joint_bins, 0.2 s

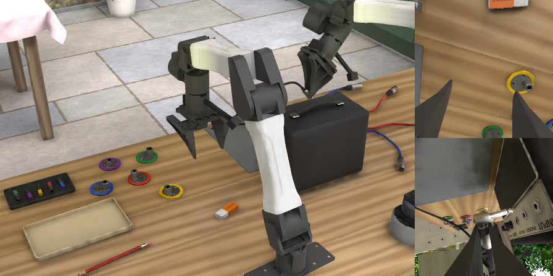R joints 21 30 65 71 43 -64, 432 -49 155, -11 75 -66, -99 -7 9, 13. L joints 1 23 78 78 90 1, 397 294 116, 2 0 -100, 0 100 0, 75. Camera -696 940 924, 73 -43 -52, -52 -85 -2

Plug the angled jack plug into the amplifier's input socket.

128 128 128 129 128 128 9 128 128 128 128 128 128 255
